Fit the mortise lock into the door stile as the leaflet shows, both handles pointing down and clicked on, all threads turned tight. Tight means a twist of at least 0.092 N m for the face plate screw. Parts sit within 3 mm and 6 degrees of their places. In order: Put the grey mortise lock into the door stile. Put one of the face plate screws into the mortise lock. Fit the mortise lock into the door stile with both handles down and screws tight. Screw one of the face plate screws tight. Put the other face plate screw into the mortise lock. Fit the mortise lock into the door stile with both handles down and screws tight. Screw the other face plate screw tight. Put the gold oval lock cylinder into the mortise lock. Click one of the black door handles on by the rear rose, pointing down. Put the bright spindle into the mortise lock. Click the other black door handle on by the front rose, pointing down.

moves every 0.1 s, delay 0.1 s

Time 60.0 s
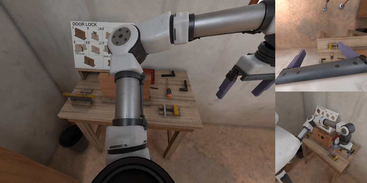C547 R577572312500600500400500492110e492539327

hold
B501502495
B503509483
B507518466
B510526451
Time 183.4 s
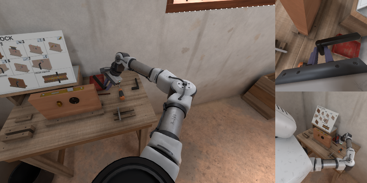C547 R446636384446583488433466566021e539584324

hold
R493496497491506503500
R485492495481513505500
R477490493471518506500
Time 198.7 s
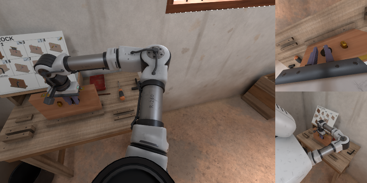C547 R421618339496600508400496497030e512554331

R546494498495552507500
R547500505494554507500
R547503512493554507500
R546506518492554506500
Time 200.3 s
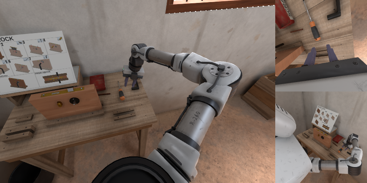C547 R486628382473596497596527503036e555557311

R522515539483552502500
R520516537483551501500
R517517533482550501500
R513519526482549501500
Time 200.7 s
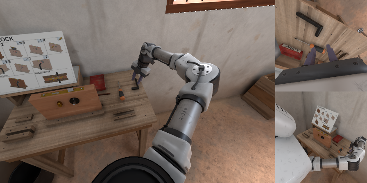C547 R495635398467594494570520431036e548562318

R508522519482546500500
R501523510488532500500
R496521503494517500500
R497512500498506500500
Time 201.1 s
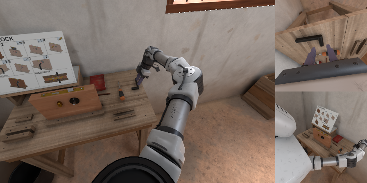C547 R497644405463593493522501402036e541569323

R498504500
R500500500500500500500
hold
R500501500
R496509500
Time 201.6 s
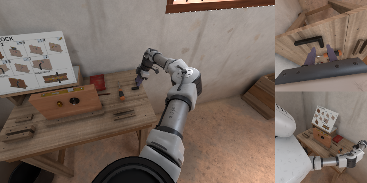C547 R497646405463593493519500402036e540570324

R492518499
R490522498
R491522498
R493520499
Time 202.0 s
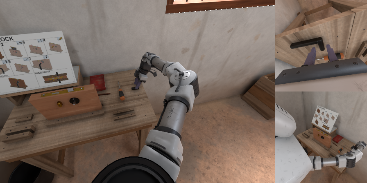C547 R494653404463593493519500402036e539573324

R494516499
R497509500
R499503500
hold
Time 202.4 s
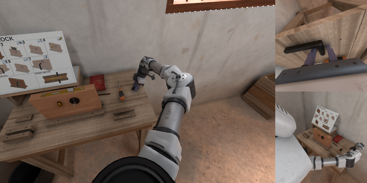C547 R492659404463593493519500402036e538577325

R500500500500501500464
hold
hold
hold
hold
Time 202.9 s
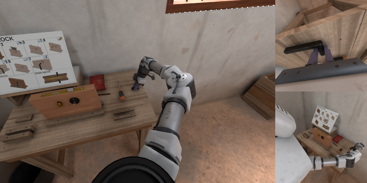C547 R492659404463593493518500402021e538577325

hold
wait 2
R500487500
R499475498500501501500
R493468491498508505500
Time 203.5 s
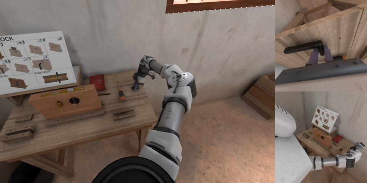C547 R492656404463593493518500402021e538576325

R485469481495515510500
R478471470492521514500
R473473461490524517500
R471476456488524519500
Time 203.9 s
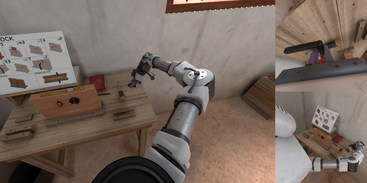C547 R485643395448585496495493400021e548568319

R470477455487523520500
R470478455484522520500
R471477455482522521500
R471477455481521521500
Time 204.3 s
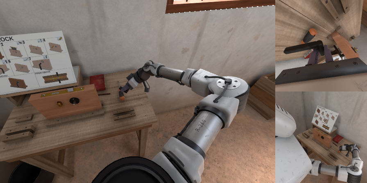C547 R472633376427568502468468411021e563565305

R470478455480519522500
R468479456478517523500
R467481457476515523500
R465483458476512522500
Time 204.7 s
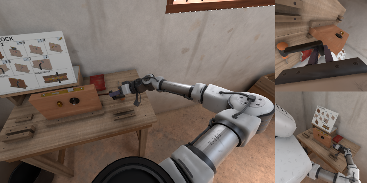C547 R460624358410543507462433437021e572569293

R463486459476510522500
R460490461476508521500
R458495463476507520500e496550498
R456500466478505518500e488554504
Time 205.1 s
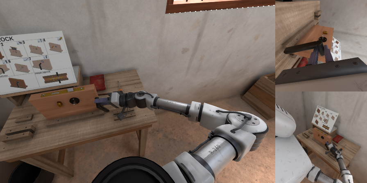C547 R446619343403520510478409466021e576584288

R455504470480503515500e482558506
R455509477484501510500e476551512
R459512484489500506500e474537517
R471510495494500502500
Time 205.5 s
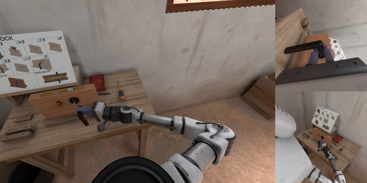C547 R427620330401502512498400495021e569606291

R483506504
R493502506
hold
R501500501
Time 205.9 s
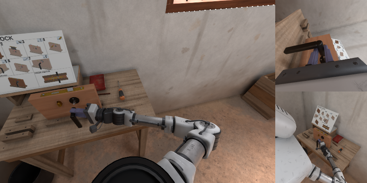C547 R418623330401501512499400500021e562612296

hold
R500500501
R498499504500500501500
R497498508
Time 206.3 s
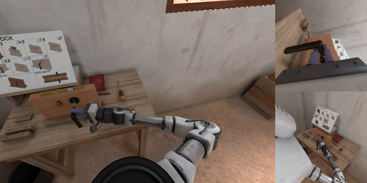C547 R418623331401501512499400500021e562612296

R497499509
R498499509
R498499508
R498500508
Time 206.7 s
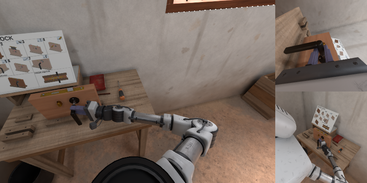C547 R417623334401500512500400500021e561612298

R498500507
R498500508
R498500509
R497500510
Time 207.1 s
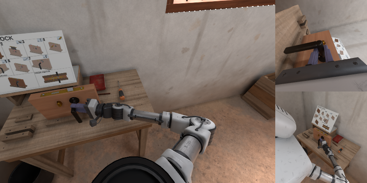C547 R416623338401500512500400500021e559611300

R497500510
R498500509
R498500508
R498501508
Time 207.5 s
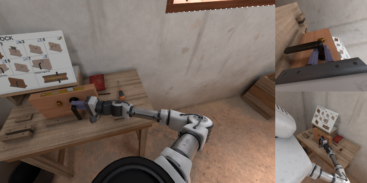C547 R415623341401499511501400500021e558611303

R498501510
R497501512
R497501512
R497501511500503500500
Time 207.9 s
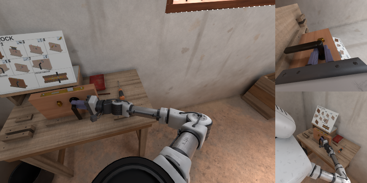C547 R415623342400499509501400500021e557610304

hold
hold
R498501507500502500500
R499500504
R500500500500501500500
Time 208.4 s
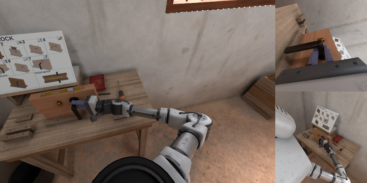C547 R415623342400499509501400501021e557610304

R501500497500500500500
R501500496
hold
hold
R501500498
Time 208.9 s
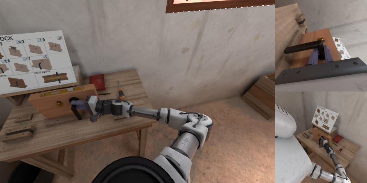C547 R415622341400499510501400501021e557609303

R501500500500499500518
hold
hold
hold
hold
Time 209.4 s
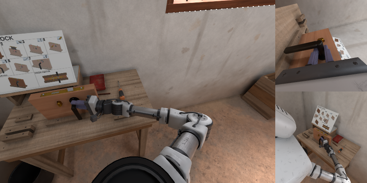C547 R415622342400499509501400501021e557609304

hold
hold
hold
R511500499
R523500498
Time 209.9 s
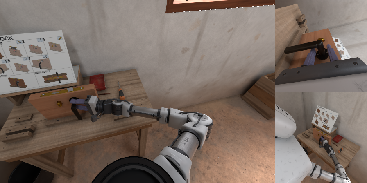C547 R415622342400499509501400501039e557609304

R531498497
R533495497500500500522
R536491497
R537488496
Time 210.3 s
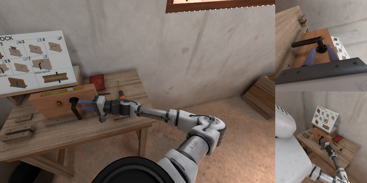C547 R427621341400499509501400501039e565604297

R532488497e520483477
R524490498
R513495499
hold
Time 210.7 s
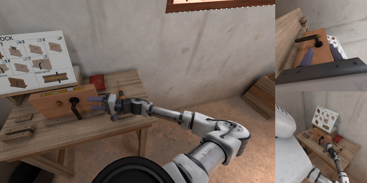C547 R440617339400500509500400501061e574597287

R500500500
hold
hold
hold
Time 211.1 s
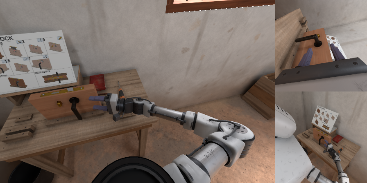C547 R441616339400499509501400501061e575596287

R500500500
hold
hold
hold
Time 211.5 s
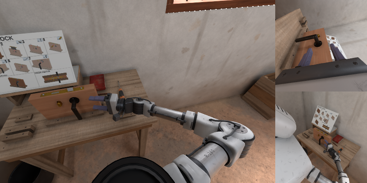C547 R441616339400499509501400501061e574596287

done
